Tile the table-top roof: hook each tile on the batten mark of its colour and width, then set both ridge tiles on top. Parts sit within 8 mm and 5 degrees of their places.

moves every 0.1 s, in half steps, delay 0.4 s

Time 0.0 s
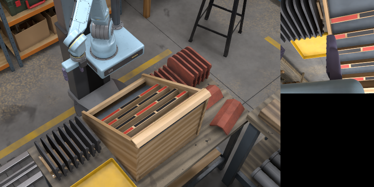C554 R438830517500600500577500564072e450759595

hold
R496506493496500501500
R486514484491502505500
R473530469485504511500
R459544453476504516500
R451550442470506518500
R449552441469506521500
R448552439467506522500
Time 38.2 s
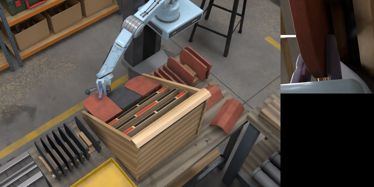C554 R455903525495485401512598485020e496849611

R477532531514500510500
R472540537516500511500
R470542537516500511500
R472540537513500508500
R474536536510500505500
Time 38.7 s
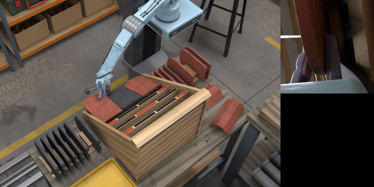C554 R453906528496490401509599489020e495850612

R477534537506500500500
R491534549511502490500
R510538562518502479500
R535522560521500474500
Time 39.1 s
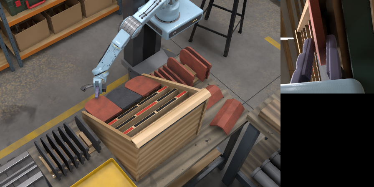C554 R447915535496500400502600500020e492853613

R554504556523500473500
R573488549525500473500
R585478546524500471500
R590472542524500471500
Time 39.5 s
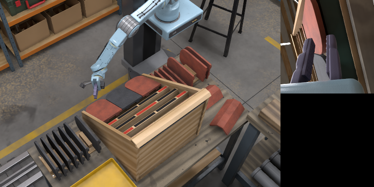C554 R445922545496509400509599508020e490851615

R594470542524500471500
R594470542524500471500
R594470542526500470500e558422504
R594468540526500470500e559424508
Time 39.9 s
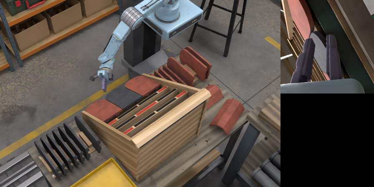C554 R461920558499528404531591527020e498830614

R594468542524500471500e555428513
R595468544524500471500
R595468544527500472500
R592470543527500472500
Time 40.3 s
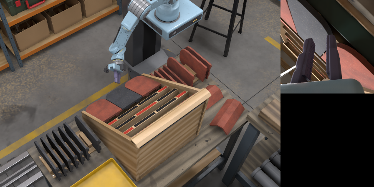C554 R479914567505543410547578540020e507817615

R589472540524500471500
R579478535524498471500
R568486532525500473500
R554496528527500472500
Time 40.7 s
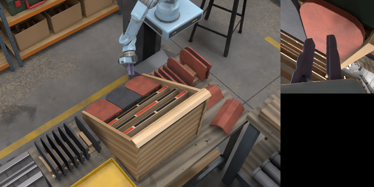C554 R499907577515557419562558552020e518802619

R543504522526500470500
R524514515524500471500
R514520510523500473500
R506520506519500481500
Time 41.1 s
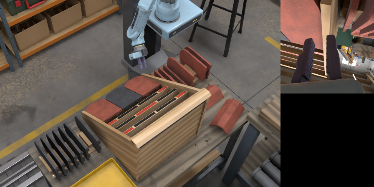C554 R515903585527566430572534560020e525791625

R503514503511500488500
R501506502504500494500
R498502501501500497500
hold
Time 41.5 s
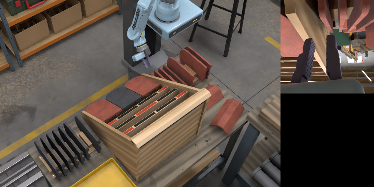C554 R522906589543571444577504564020e522792626

hold
hold
hold
R503500501
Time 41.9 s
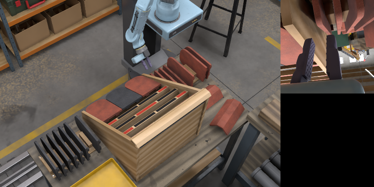C554 R522907589546571447577499564020e520793625

hold
hold
hold
R507512489
R516528478500502500500e512526473
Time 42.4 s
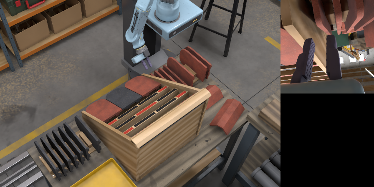C554 R522907589546571446577499564020e520793625

R526544464
R532552456498502501500
R527546461
R520534472499502503500
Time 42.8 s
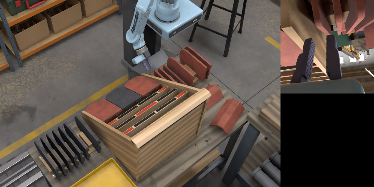C554 R523909588546571446577499564020e521794625

R507518483
R499506490
hold
hold
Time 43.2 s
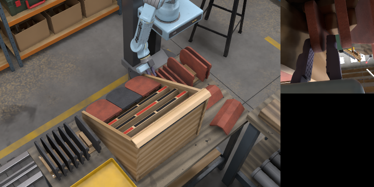C554 R529919580545571445578500563020e524803616

R500500500500500500480
hold
hold
hold
hold
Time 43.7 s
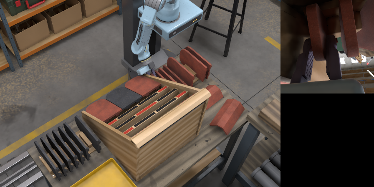C554 R529920578544571445578500563020e524805615

hold
hold
hold
R500480500
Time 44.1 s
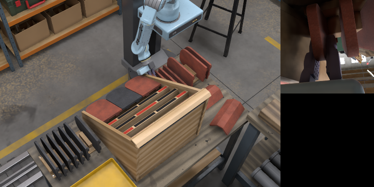C554 R529920578544571445578500563010e524805615

R500458500
R500432500
R496414506
R484404520496500501500
R470406535493500504500
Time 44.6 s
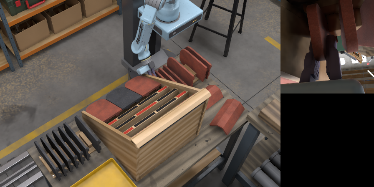C554 R529918578544571445578500562010e525804615

R461408542491500505500
R459408547491500505500
R456410544490502508500
R455414536485502513500
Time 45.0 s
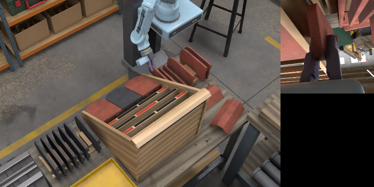C554 R527900581543571445578502562010e528789626

R461436517481502519500
R468456494476504523500
R478482472473504526500e511498496
R486500458472504528500
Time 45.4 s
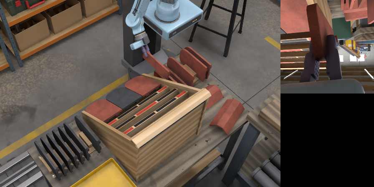C554 R517878591537570438578513561010e530772648

R492510452473502528500
R492512452473502526500
R492512450471504527500
R492514452471504527500
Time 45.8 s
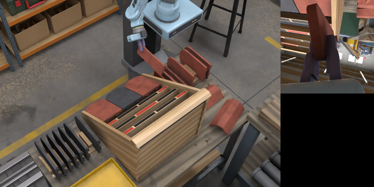C554 R512873588524564427575535555010e532770652

R494514451471502527500
R494512451473502526500
R494512451473504528500
R495510453472504528500
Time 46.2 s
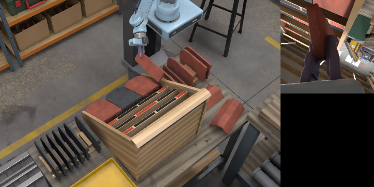C554 R510876576508549414565563542010e533776640

R494510456471504527500
R497510459473502526500
R502512468473502526500
R508512480471504527500
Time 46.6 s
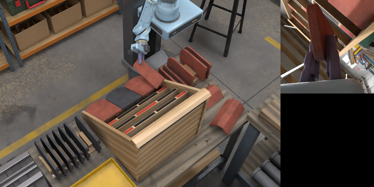C554 R509878566498532405551582527010e534785628

R513514496472504528500
R521514506473502528500
R526514515474502523500
R530516520475502521500e466554475
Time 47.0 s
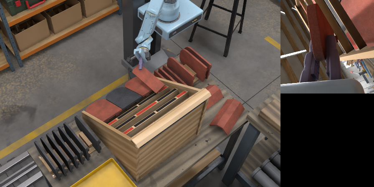C554 R509881559491511401534594507010e532797618

R525522513484502516500
R519526500492500507500
R509516497
hold
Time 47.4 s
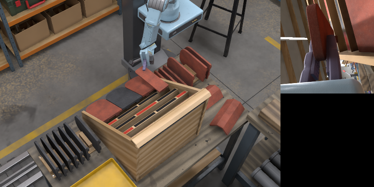C554 R514884561489493401517598491010e528805613

hold
hold
R499504498496500499500
R497510499494502500500
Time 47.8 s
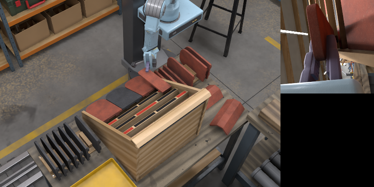C554 R517888562489487401512598486010e525814609

R496516501
R497516503497500499500
R497514503
R496510506
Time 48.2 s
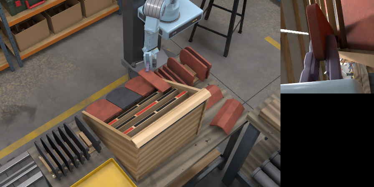C554 R517890562488486402512598484010e523816609

R496502506
R497500503
hold
hold
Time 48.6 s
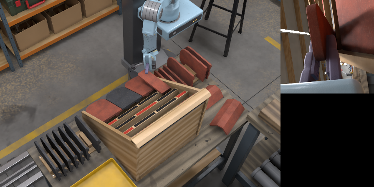C554 R516893562488485402513598483010e520819608

R500500500500500500510
hold
hold
hold
R497506503503500503500
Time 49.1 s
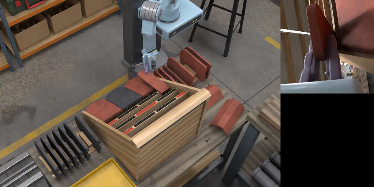C554 R516893563488485402513598483010e519819608

R492518509508500506500
R488534515514500510500
R485548520519502513500
R482548523517500513500
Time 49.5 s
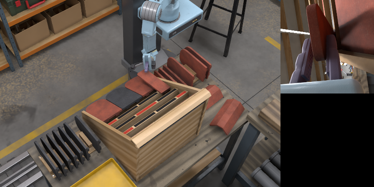C554 R516893563489485402512598484020e520819608

R478540528511500509500
R477530527508500499500
R484514520509500491500
R491502516514500485500
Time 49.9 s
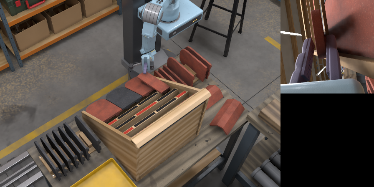C554 R513900565489494401505600493020e522822606

R496496512520500477500
R499494511524500471500
R506492513524500471500
R511492513524500471500
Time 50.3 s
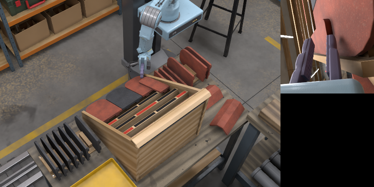C554 R509906570489501401505600501020e520826606

R515492512524500471500
R519494513526500470500
R521494512524500471500
R521492512524500471500
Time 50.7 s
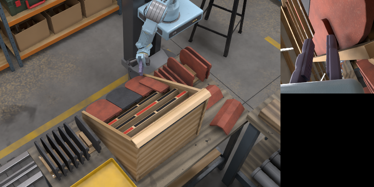C554 R509905573492519402524596517020e527817607

R523492513523498469500
R523492513523498469500
R522494514524500471500
R522492514526500470500
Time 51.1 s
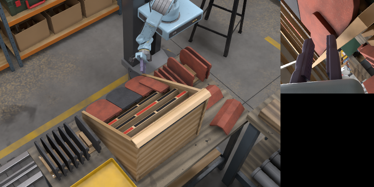C554 R513904576499540408546582535020e535804613

R522494514524498471500
R522496516524498471500
R524500522524500471500
R522506527524500471500e490486514
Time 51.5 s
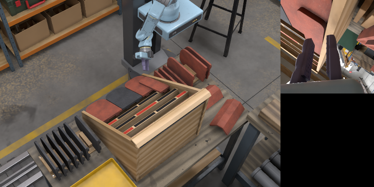C554 R517902579509553416561564547020e537797617

R521512531524498471500e485496507
R522518533524498471500
R521522537524500471500
R518522534521500474500
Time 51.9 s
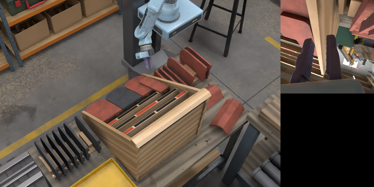C554 R522901583522564427572540557020e535791623

R511518528515500482500
R508510516509498491500
hold
hold
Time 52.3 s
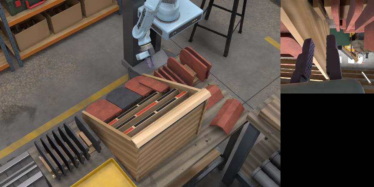C554 R527905590537570439577513562020e531791623

R498500501500500500500
hold
R504508494
R511520484
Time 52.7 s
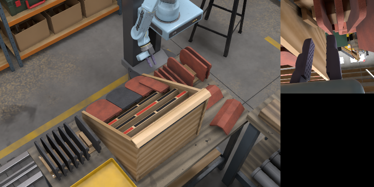C554 R529907594544571445578500563020e528793623

R520534472
R530548463499500498500
R532550462
R525540468
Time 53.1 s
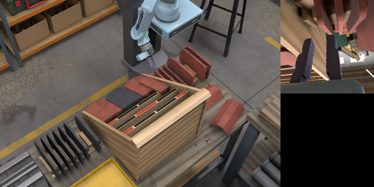C554 R529909593544571445578500563020e528794621

R514524478
R503510489
R496502493
hold
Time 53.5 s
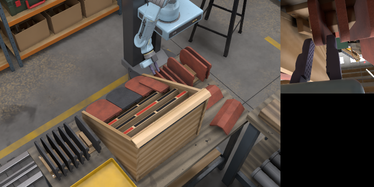C554 R534917587545571445578500563020e530802615

R498500501
R499500503500500500479
hold
hold
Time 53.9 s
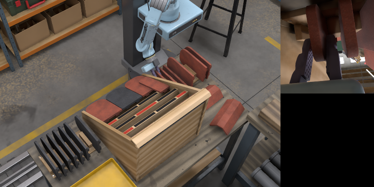C554 R536920583545571445578500563020e531805613

hold
hold
hold
hold
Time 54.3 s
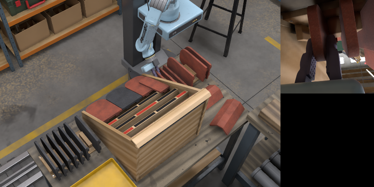C554 R536920584545571445578500563011e531805613

hold
R500482500
R498460501
R496432501497500499500e513442538
R492416507e513430552
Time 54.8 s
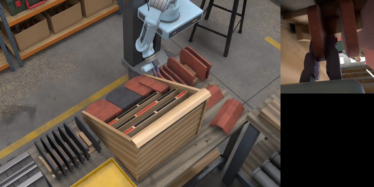C554 R536920584545571445578500563010e531805613

R474414523494500502500
R453424543492502503500
R436428555493502504500
R433436558493500504500
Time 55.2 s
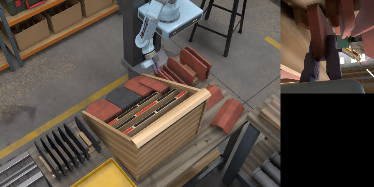C554 R535908584544571445578500563010e533793621

R427438552490502508500
R418440538485502513500
R416450507479502520500
R417464473476504523500
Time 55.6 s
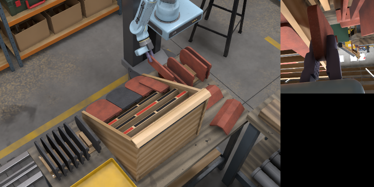C554 R524894593542570442578505562010e531783632

R426480442473504526500
R437492426473504526500e489526466
R442500416473504526500
R446502413472504528500
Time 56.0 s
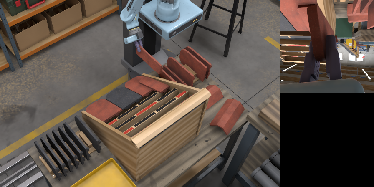C554 R505882597531566432577524559010e525776644

R444502413472504528500
R446500413471504527500
R446500415471504527500
R446500413472504528500
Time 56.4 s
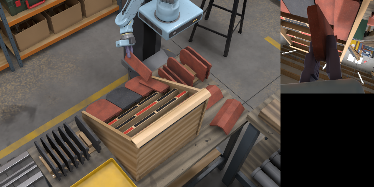C554 R492881580516556419571550549010e523782636

R448500412472504528500e486558452
R448500414471504527500
R446502415471504527500
R447502417473504526500
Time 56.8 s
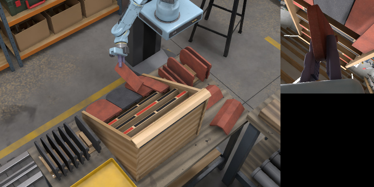C554 R480881561504541409560572535010e519792627

R448502414473504528500
R449504410472504528500
R449508410471504527500
R449510411471504527500
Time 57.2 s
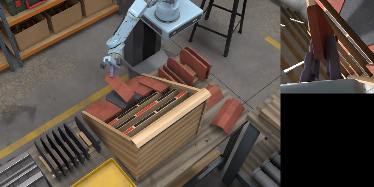C554 R470881545496525403546586520010e516802619

R453512417472504524500
R460516423475504521500
R474520441482502516500
R492526463489502510500
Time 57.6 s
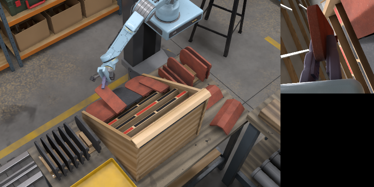C554 R459882526490504401528596501010e511820612

R502522480
R503512491
hold
hold
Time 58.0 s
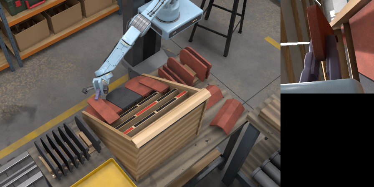C554 R452887511489487401513598486010e505845607

hold
R500504500497498499500
R500510500
R499516503497500499500
R499516503496500499500
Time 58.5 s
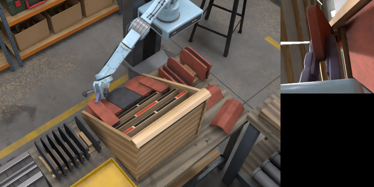C554 R452888509488487402512598485010e505848606

R497514505
R496510506
R497502505
hold
